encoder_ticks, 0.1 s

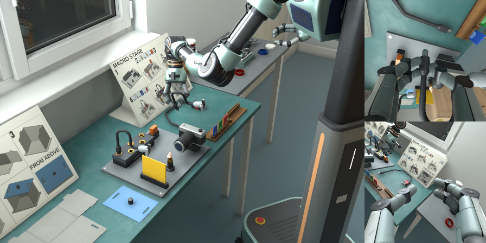R joints -14 5 114 75 -67 -8, 432 -49 1036, 40 88 -24, 87 -29 41, 30, tips 0 -24 146, 12 23 146, -12 23 147. L joints -1 34 90 27 -106 49, 341 464 868, -30 12 -95, -63 -77 10, 10, tips 0 14 145, 12 -14 146, -12 -13 146. Torso joints 841. Base. Camera -1023 1004 1744, 77 -32 -55, -38 -92 0
1885,2104,3340,2904,1286,1953,30,0,-24,146,12,23,146,-12,23,147,2036,2435,3067,2352,844,2605,10,0,14,145,12,-14,146,-12,-13,146,841,0,0,2048

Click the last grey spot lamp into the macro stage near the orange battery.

1885,2104,3340,2903,1286,1953,30,0,-24,145,12,23,146,-12,23,147,2012,2448,3056,2249,887,2481,0,0,-11,131,12,7,136,-12,5,137,841,0,0,2048
